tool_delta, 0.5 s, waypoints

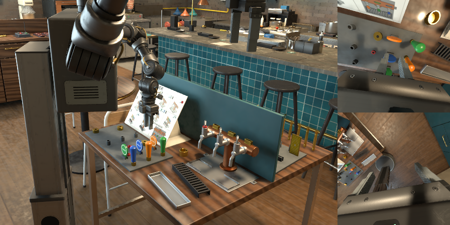R 180 127 808, 0 100 0, 15 0 -99, 110. L -86 664 1530, 0 100 0, 59 0 -80, 28. Base. Camera 817, 1 36 93, 100 -2 0

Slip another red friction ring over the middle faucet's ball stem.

R500501500 L443410565500500500500 B500500500
